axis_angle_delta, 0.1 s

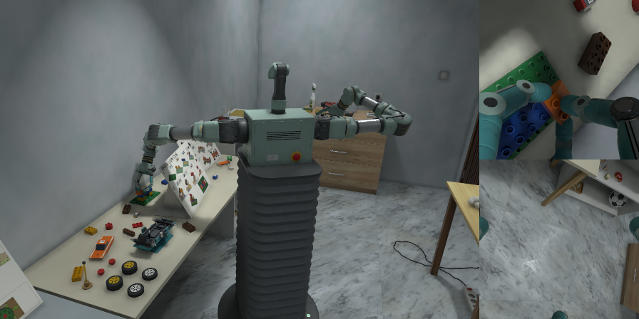R 347 -381 393, 51 30 -81, 70 -69 19, 142, tips 0 -82 147, 71 41 147, -71 41 147. L 358 641 68, -48 28 -83, -72 42 55, 19, tips 0 10 140, 21 -5 144, -21 -5 144. Base. Camera -1353 449 901, 91 -19 -37, -20 -98 2

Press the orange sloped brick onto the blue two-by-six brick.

right position: 0.0 0.0 0.0; rotation: -0.52 0.85 0.11 0.1
left position: 0.0 0.0 0.0; rotation: -0.88 0.27 -0.38 0.2; gripper: 0.4; thumb: 0.0 0.1 0.0; index: -2.4 0.2 -1.1; middle: 2.4 0.2 -1.1
base: 0.0 0.0 0.0
